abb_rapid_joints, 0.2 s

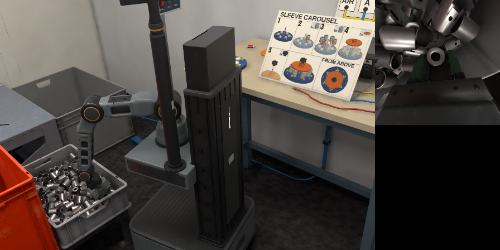R joints -31 81 87 -1 33 52, 366 183 347, -29 -19 -94, -30 -91 28, 40. Torso joints 266. Base. Camera -794 1132 1543, 49 -72 -50, -85 -51 -9
MoveAbsJ [-31.2,81.0,86.5,-1.1,32.9,52.1], vmax, fine, tool0;
g_MoveTo 40.2;
Set_torso [266.1];
Set_base [0.0,0.0,0.0];

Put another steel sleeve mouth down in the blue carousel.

MoveAbsJ [-31.0,82.3,85.6,-1.3,32.4,52.1], vmax, fine, tool0;
g_MoveTo 40.6;
